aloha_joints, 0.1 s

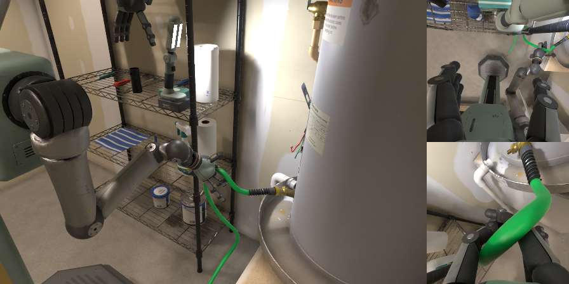R joints -4 -7 2 120 57 -58 78, 527 -381 738, 62 -39 -68, -72 -62 -30, 0, tips 0 3 143, 23 -12 139, 0 12 149, -23 78 145. L joints 157 -14 -133 66 -76 83 -118, 485 -48 1212, 0 0 -100, 0 -100 0, 126, tips 0 76 145, 23 -74 147, 0 -74 147, -23 -74 147. Torso joints 624. Camera -194 -815 1355, 73 49 -48, 55 -83 0
[2.740, -0.253, -2.329, 1.145, -1.333, 1.441, -2.068, 1.00, 0.000, 0.076, 0.145, 0.023, -0.074, 0.147, 0.000, -0.074, 0.147, -0.023, -0.074, 0.147, -0.066, -0.121, 0.034, 2.102, 0.990, -1.011, 1.368, 0.00, 0.000, 0.003, 0.143, 0.023, -0.012, 0.139, 0.000, 0.012, 0.149, -0.023, 0.078, 0.145, 0.624]

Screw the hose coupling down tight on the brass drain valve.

[2.739, -0.238, -2.311, 1.157, -1.344, 1.423, -2.067, 1.00, 0.000, 0.076, 0.145, 0.023, -0.074, 0.147, 0.000, -0.074, 0.147, -0.023, -0.074, 0.147, -0.037, -0.118, -0.020, 2.102, 1.128, -0.958, 1.238, 0.00, 0.000, 0.026, 0.125, 0.023, -0.021, 0.134, 0.000, -0.021, 0.132, -0.023, 0.077, 0.145, 0.625]
